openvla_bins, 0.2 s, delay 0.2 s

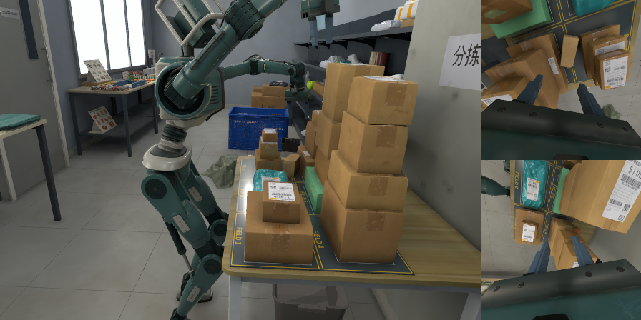R 256 -375 981, 16 92 36, 89 -29 34, 44. L 271 -207 1464, 11 91 41, -85 -12 50, 68. Base. Camera 1307, 3 -94 -34

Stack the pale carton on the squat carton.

128 128 128 128 128 128 102 126 145 132 123 118 133 158 128 128 128
